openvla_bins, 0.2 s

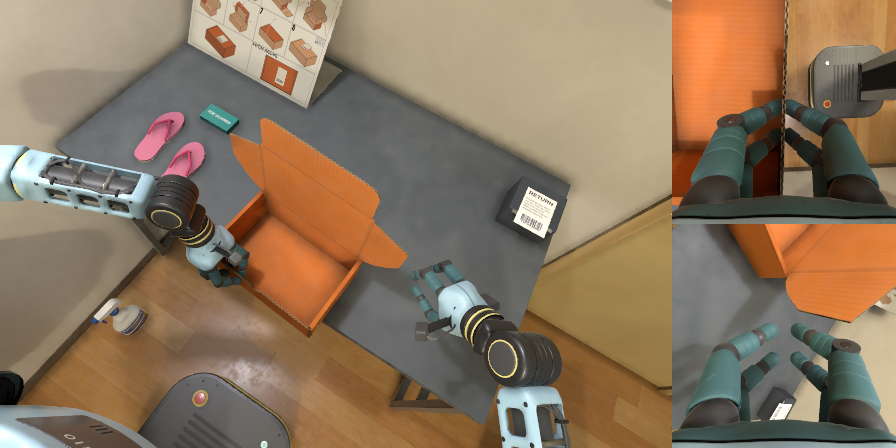R 161 103 667, -33 -31 89, -17 -91 -38, 12, tips 19 -14 131, 19 15 131, -19 15 131, -19 -13 131. L -210 100 754, 21 61 77, -56 72 -41, 0, tips 19 6 130, 19 -7 130, -19 -8 130, -19 5 131. Base. Camera 1564, 11 -43 -90

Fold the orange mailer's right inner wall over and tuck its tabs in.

128 127 129 128 128 128 31 128 128 128 128 128 128 128 128 128 128 128 128 128 128 128 128 128 128 0 128 128 128 128 128 128 128 128 128 128 128 128 128 128 128
